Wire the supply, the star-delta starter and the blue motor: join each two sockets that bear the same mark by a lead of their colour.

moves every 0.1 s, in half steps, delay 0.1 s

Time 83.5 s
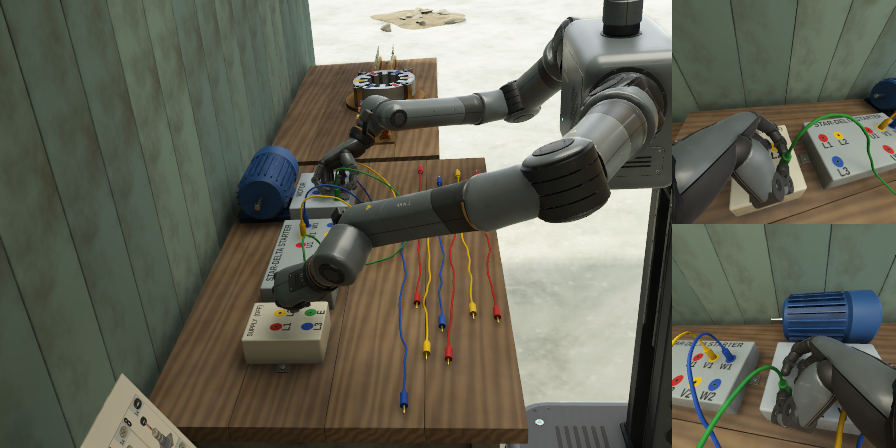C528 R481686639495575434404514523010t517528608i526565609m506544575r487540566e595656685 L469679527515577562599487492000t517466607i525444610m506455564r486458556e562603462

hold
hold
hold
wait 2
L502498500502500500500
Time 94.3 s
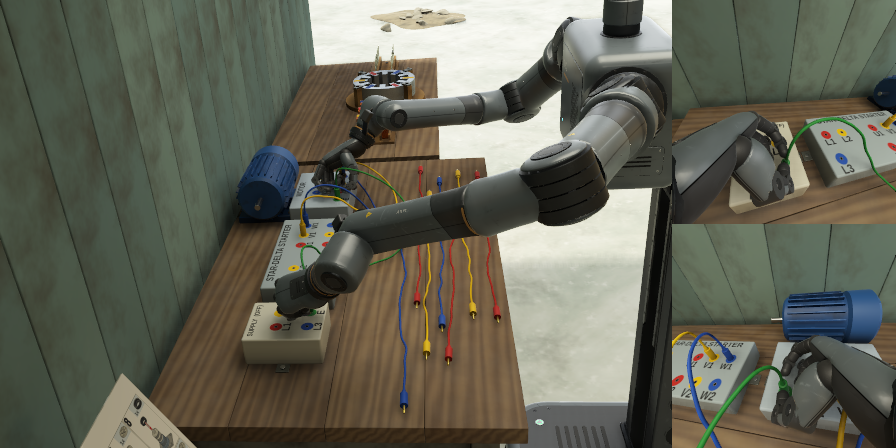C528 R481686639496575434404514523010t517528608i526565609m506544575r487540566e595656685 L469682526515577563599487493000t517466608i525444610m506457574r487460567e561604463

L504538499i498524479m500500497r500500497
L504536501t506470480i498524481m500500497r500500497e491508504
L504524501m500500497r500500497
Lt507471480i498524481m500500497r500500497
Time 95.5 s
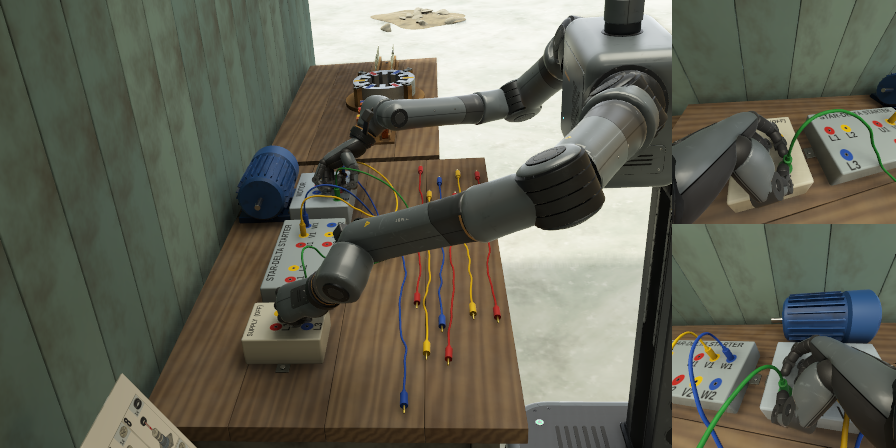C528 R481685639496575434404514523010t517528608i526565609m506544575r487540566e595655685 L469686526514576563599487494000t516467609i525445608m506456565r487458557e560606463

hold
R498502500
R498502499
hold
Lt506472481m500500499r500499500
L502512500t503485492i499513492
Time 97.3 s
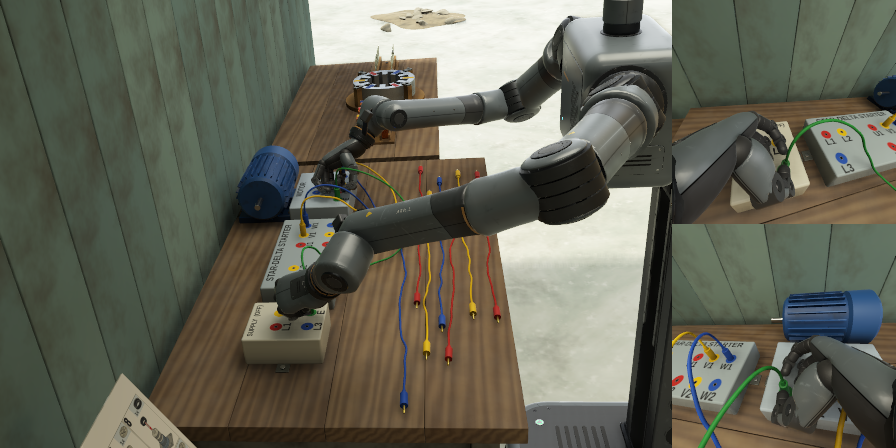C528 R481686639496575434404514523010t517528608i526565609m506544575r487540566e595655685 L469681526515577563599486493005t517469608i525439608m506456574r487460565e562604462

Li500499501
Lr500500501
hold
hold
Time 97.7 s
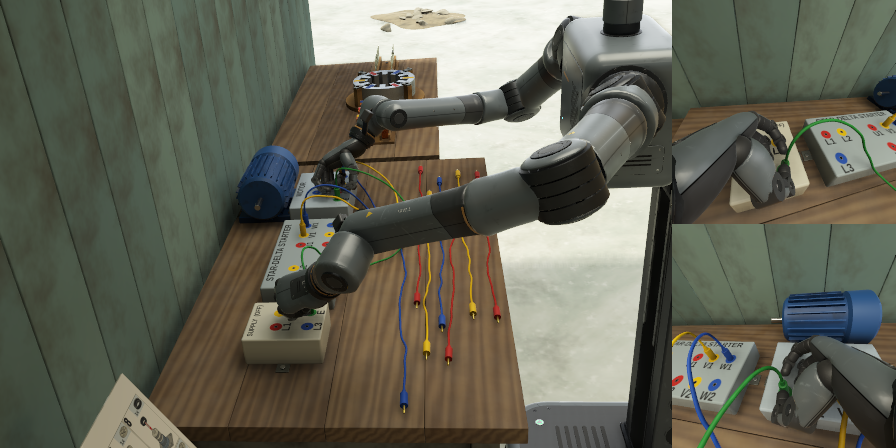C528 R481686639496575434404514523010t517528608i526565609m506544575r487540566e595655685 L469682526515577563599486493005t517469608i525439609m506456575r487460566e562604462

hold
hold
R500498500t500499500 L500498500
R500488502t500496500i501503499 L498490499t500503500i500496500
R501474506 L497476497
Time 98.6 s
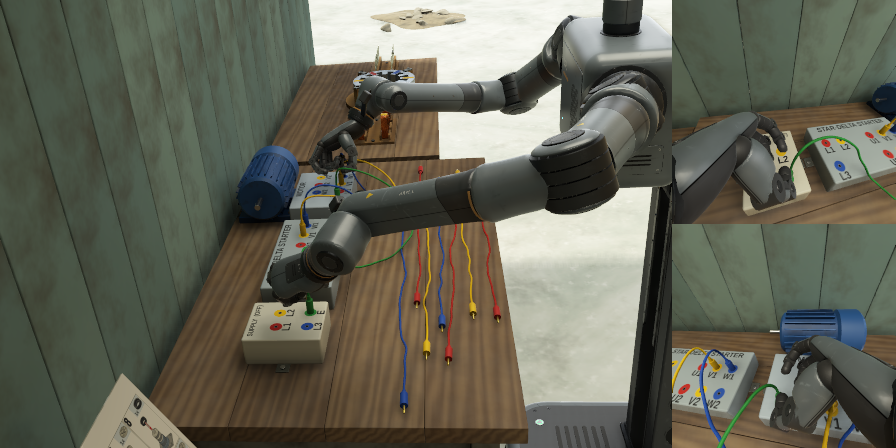C528 R482673642496579438404513524016t517524607i526568609m506544575r487540566e594652688 L469671523514579560599487494010t517472608i526435609m506456575r487460567e564600461

R536438506553502498500 L524450470458498506500
R548462503557502497500 L535470463452496507500
R562482500559502497500 L547484454451494509500
R574494499559500497500e501462520 L555494446453494509500
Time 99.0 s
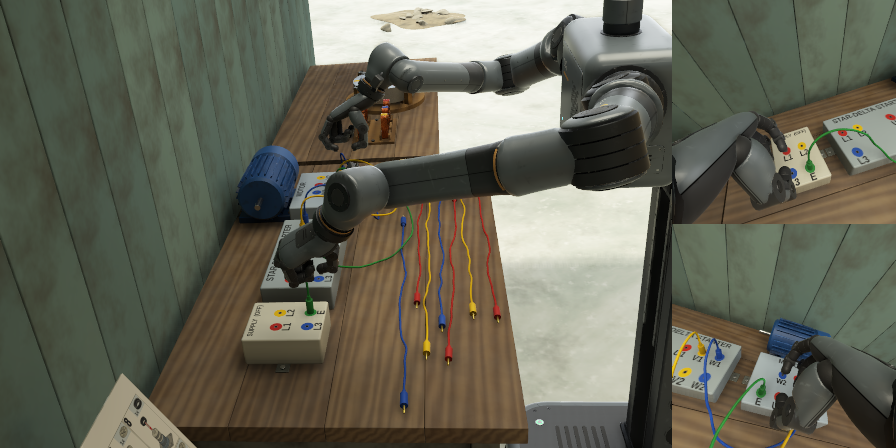C528 R492662645497598479404503529016t517524607i526568609m506544575r487540566e592640695 L476661513506596527600493502010t517472608i526435609m506456575r487460567e575590458

R582500499561500496500e500466518 L564500438450496507500
R584504501561502496500e494474510 L567504435450496507500
R578512498561502496500 L570520430450496507500
R569526496558502495500 L568536429450496507500
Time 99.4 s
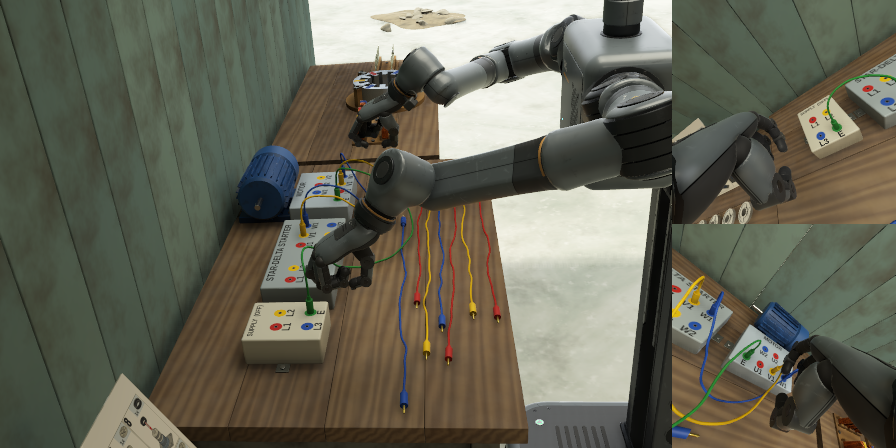C528 R508662647498598519405492529016t517524607i526568609m506544575r487540566e592635698 L488662499500600495600501507010t517472608i526435609m506456575r487460567e585588456

R555548497560502494500 L562552430450496507500
R541564499558502495500 L553564438452496507500
R522558497542500496500 L536554459464496504500
R508546490526498496500e456478486 L520540479476498503500
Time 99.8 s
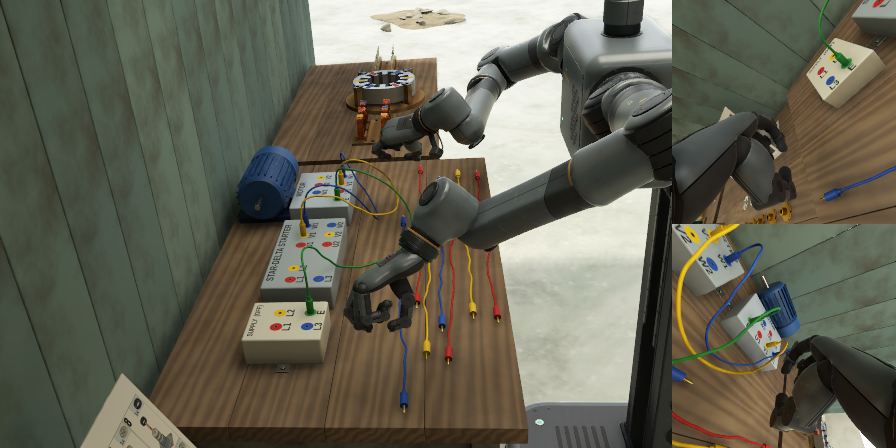C528 R519671648501581558405483525016t517524607i526568609m506544575r487540566e586637694 L501674483495592460599510509010t517472608i526435609m506456575r487460567e591587455

R504540493518498498500e428416492 L513532485482498502500
R504536499518500498500e414388485 L511530485482498502500
R506538501518502496500e414398465 L511530485482498502500
R505540503516502498500e431428459 L511534485478498503500
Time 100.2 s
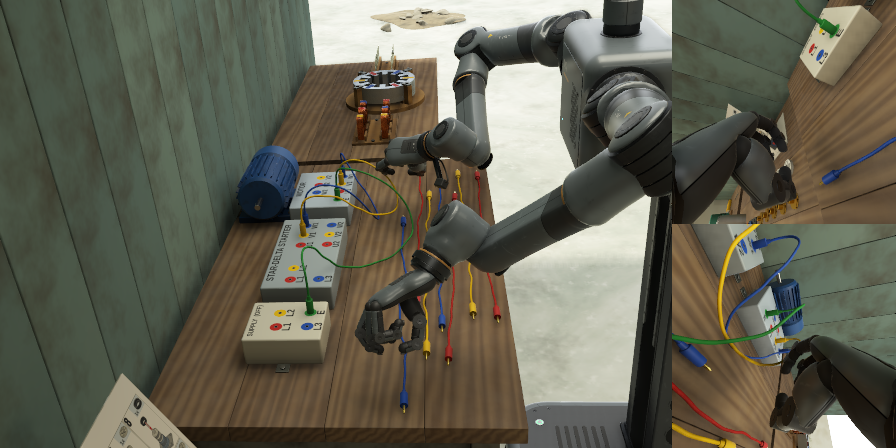C528 R520680647502571571404480522016t517524607i526568609m506544575r487540566e572624691 L504680479493585447599514509010t517472608i526435609m506456575r487460567e587592454

R501550504512502499500e454482461 L513546487466496506500e448546504
R500556502508502498500e475518471 L514550491460496505500
R500544500 L506536499466498506500
R500524500 L502520501478498503500
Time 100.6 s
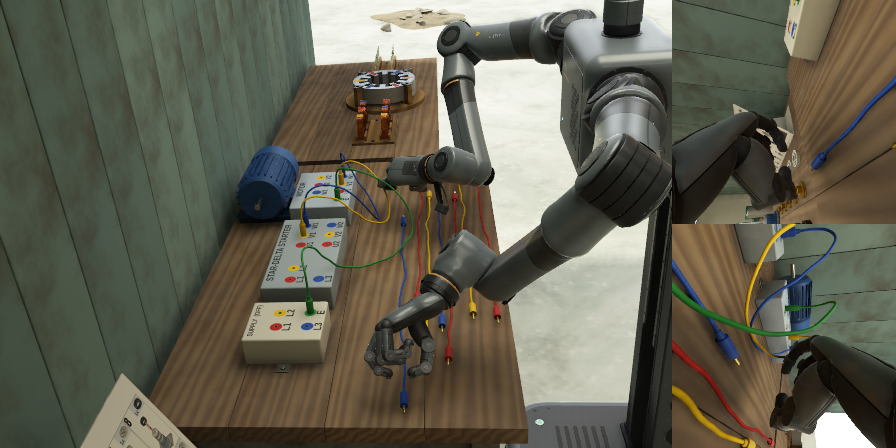C528 R520690648503564577405479522016t517524607i526568609m506544575r487540566e561617682 L506689476492569428598519507010t517472608i526435609m506456575r487460567e577601455

R504510499
hold
R500498498 L501500498
hold
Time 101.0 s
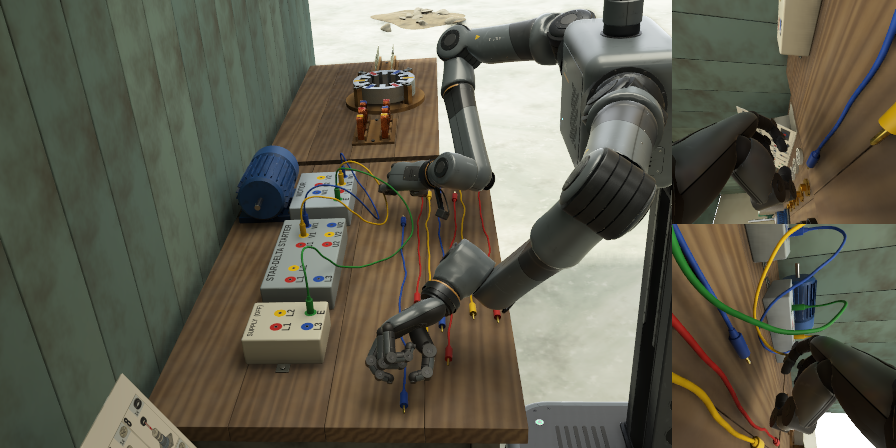C528 R521692648503565576405479522016t517524607i526568609m506544575r487540566e560619682 L506690476491564424598521507010t517472608i526435609m506456575r487460567e573606456

R498500500500498500500
R500502500
R502504501500498500500 L502500500
R502506501500496500500 L500502500
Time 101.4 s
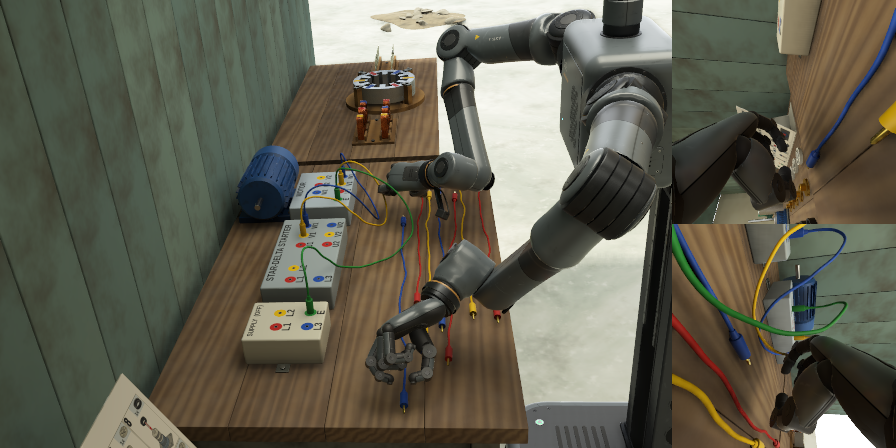C528 R520692648502565576404479521016t517524607i526568609m506544575r487540566e560619682 L506691476491564424598521507010t517472608i526435609m506456575r487460567e573606456

R500510502500494500500 L500504500
R500514502500494500500 L498506500
R502516501502492500500 L500506500
R502516501500492500500 L500506500
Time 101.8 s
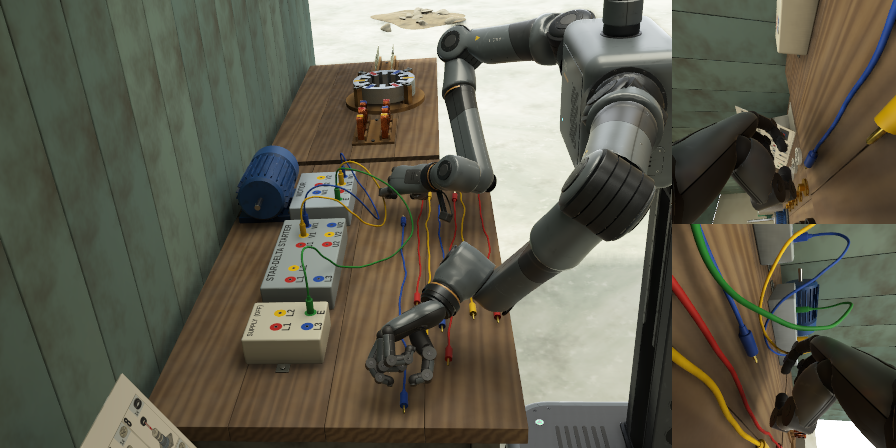C528 R521695648499564577404479516016t517524607i526568609m506544575r487540566e561620682 L506692476491564424598521507010t517472608i526435609m506456575r487460567e573606456

R502516501500492500500 L500508500
R501516498500492500500 L500510502
R499514488500492500500 L500510500
R499510478500494500500 L500510498
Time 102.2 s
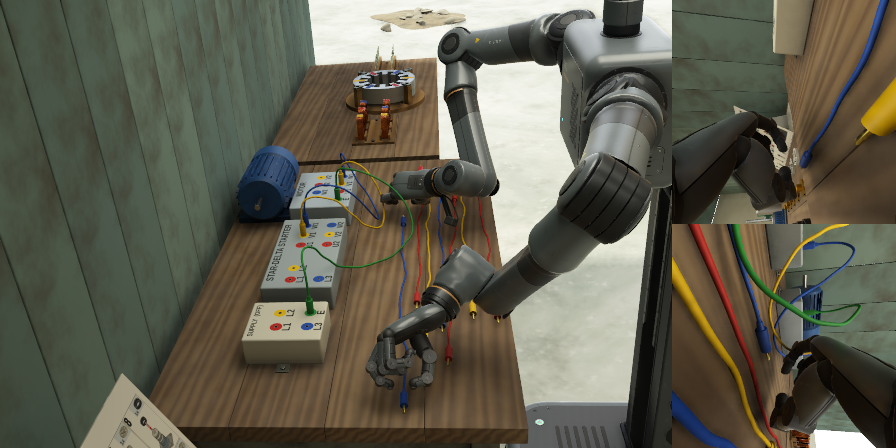C528 R521698648494564576403479510016t517524607i526568609m506544575r487540566e561621682 L506693476491564424598521507010t517472608i526435609m506456575r487460567e572608457

R497506470e482508477 L500512500
R497504462500498500500 L500514500
R496502458 L500514500
R497500460 L502514500
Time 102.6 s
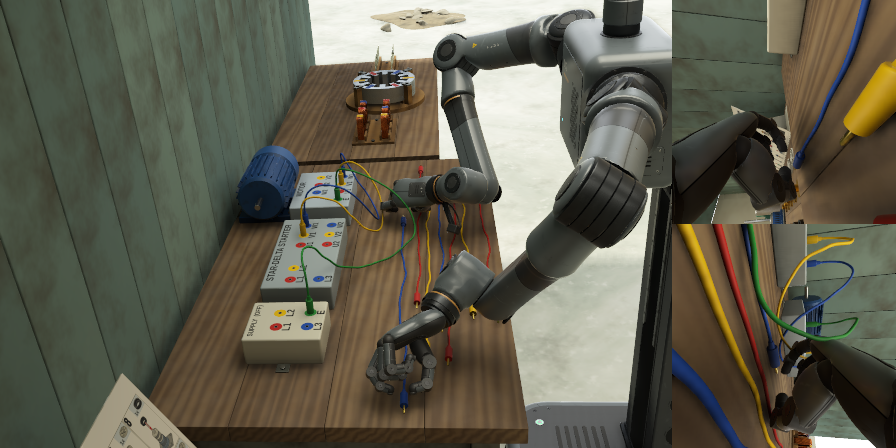C528 R520700640492564576402479508016t517524607i526568609m506544575r487540566e558623678 L506696476491564424598521507010t517472608i526435609m506456575r487460567e571609457

R495500460 L502512500
R495500460 L500512500
R498502464e484512469 L500510500
R497504470e480498468 L500510500
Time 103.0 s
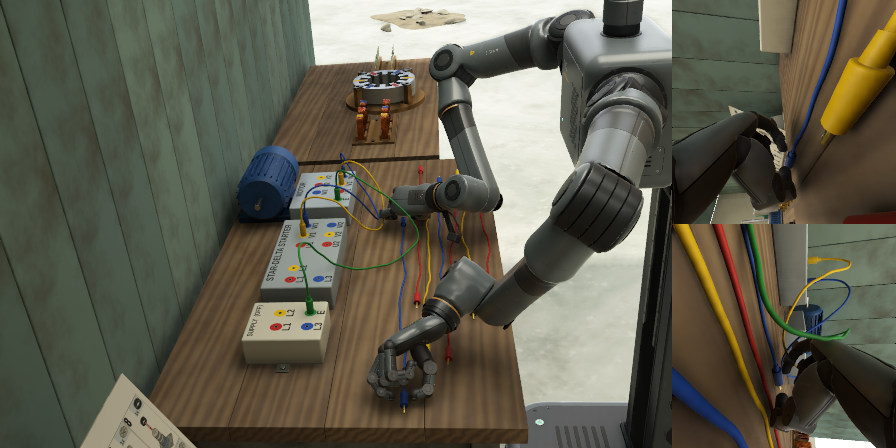C528 R519700632492564576402479508016t517524607i526568609m506544575r487540566e555627671 L506699476491564424598521507010t517472608i526435609m506456575r487460567e571611458

R497506478e481492472 L500508500
R499508488 L500508500
R501510496 L500506500
R500510498 L500506500
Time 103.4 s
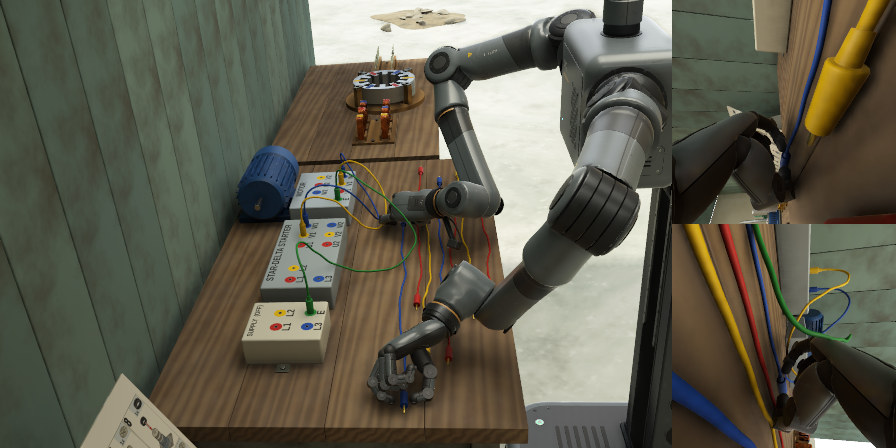C528 R518701628492564577403479508015t516524607i526568609m506544575r487540566e551627666 L506701476491564424598521507010t517472608i526435609m506456575r487460567e570612458

R500510500
R500508500t504499501 L500506500
Lt501501500i500501499
Rt505499501
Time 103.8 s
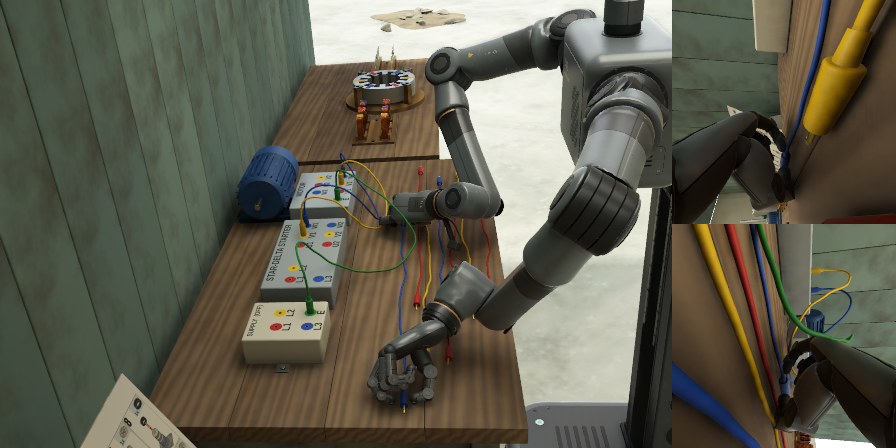C528 R518702627492564576402479508015t514525607i526568609m506544575r487540566e551627666 L506701476491564424597521507010t517472607i526435609m506456575r487460567e570613458

Rt506499501
Rt507499501 Lt502501501
hold
Rt507499501
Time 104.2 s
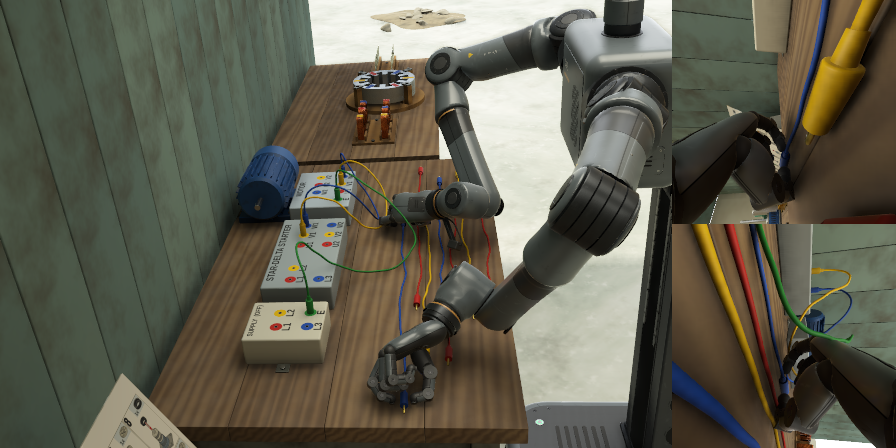C528 R518702627492564576402480507015t515525607i526568609m506544575r487540566e551627666 L506701476491564424597521507010t516472607i526435608m506456575r487460567e570613458

R500504500t504504501i500495500 L500504500t501496501i499504501
R500500500t503505500 L500500500
R498498500t502504500i499495500 L500498500t501496500i500505500
Rt502503500i499495500 Li499505500
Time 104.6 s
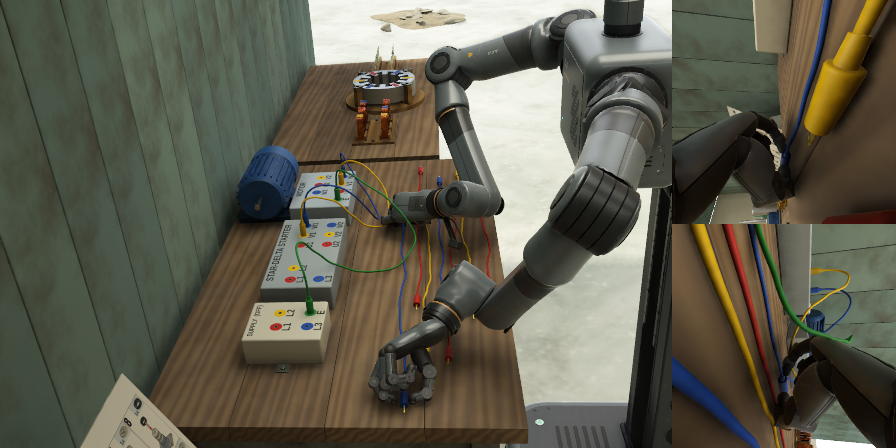C528 R519701627493564576402480507011t515527608i526564609m506544575r487540566e551627666 L506701476491564424598521507005t517469608i525438609m506456575r487460567e570613458

R498500500i500495500 Li499505500
Rt501502500i499495500 Lt500499500i500505500
Rt501503500i499495500 Lt500497500i500501500
R500500502t501504500i499495500 Lt500499499i500502498
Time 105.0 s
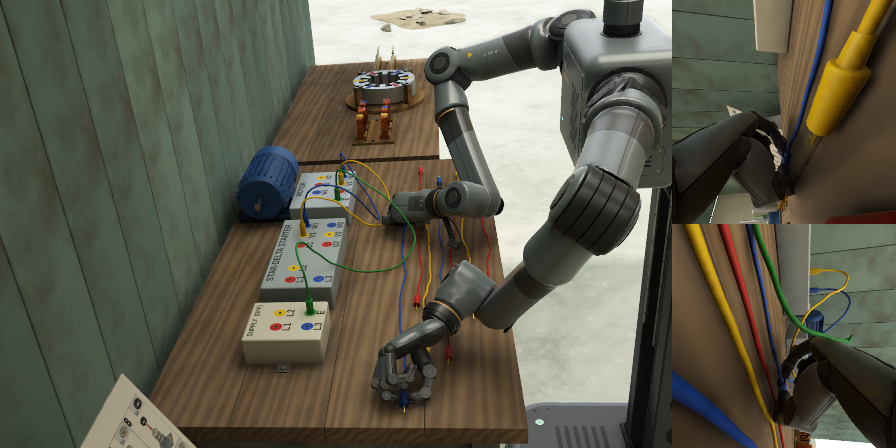C528 R518701627492564576402479507006t516529608i525559609m506544575r487540566e551627666 L506700476491564424598521507002t517468608i525443610m506456575r487460567e570612458

Rt501504500i499494500 Lt501496498i500505497m500500497r500500497
R500502502t501501500i500499500 Lt501497498i500504498
R500504502t502503499i500496498 Li500504499m500500497r500500497
R500506502t502507497i500493496m500500497r500500498 Lm500500497r500500497
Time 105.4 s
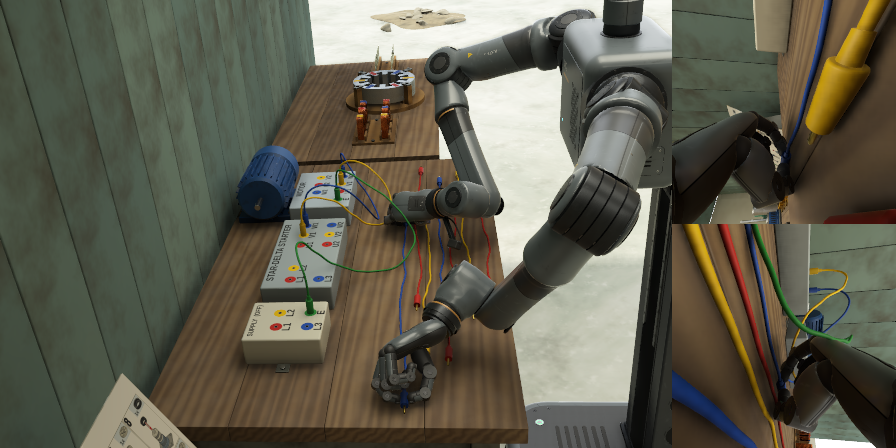C528 R519701627492564576402479508002t516531608i525555610m506544575r487540566e551627666 L506701476491564424598521507001t517467607i525443609m506456572r487460564e570612458

R500506500t502510496i499490495r500500497 Lm500500497r500500497
Ri499491495m500500497 Lm500500497r500500497
Rm500500497r500500497
Rt503510496m500500497r500500497 Lm500500497r500499498
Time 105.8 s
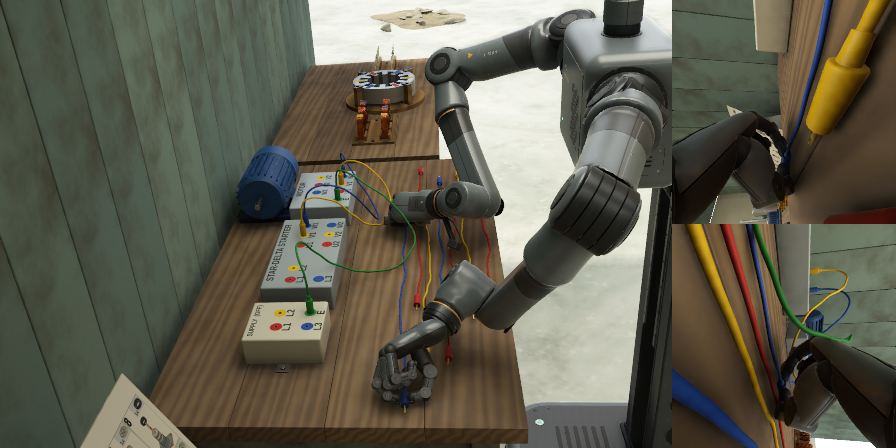C528 R518701627492564576403479508001t515532608i525554610m506544572r487540564e551627666 L506700476491564424598521507001t517467607i525444609m506456569r487460561e570612458

Ri499490495m500500497
Rm500500497r500500497
Lm500499499r500499499
Ri499490494m500500497r500501497 L498502500
hold
Rm500500497r500501498 Lt501496499i500504498
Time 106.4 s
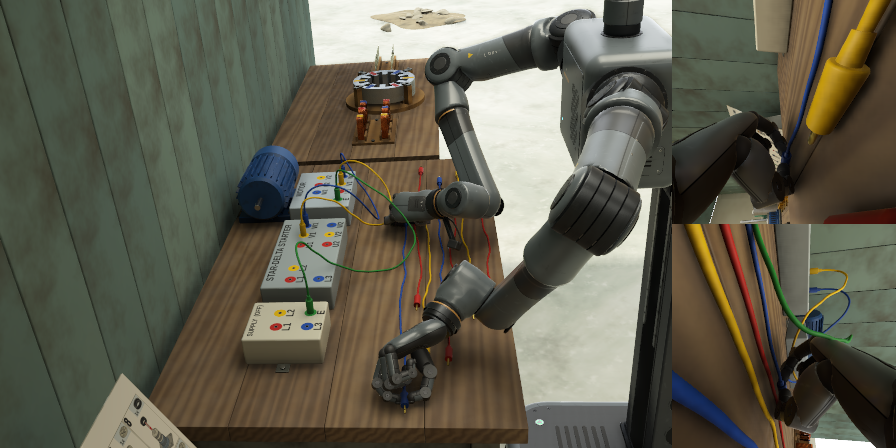C528 R518701627492564576403479508001t515532608i525554610m506544567r487541559e551627666 L506700476491564424598521507001t517467607i525444609m506455566r487458559e570612458

Lt501495498m500500499r500499499
Lt501494498i500505497
R500504502t503512495i499488493m500501500r500501500 Lt501492497i499507496
R500498502t505520490i499482487e495490497 L500494500t502485493i499513491
R504490501t506526485i498477482e488474493 L502486501t504478488i498520485
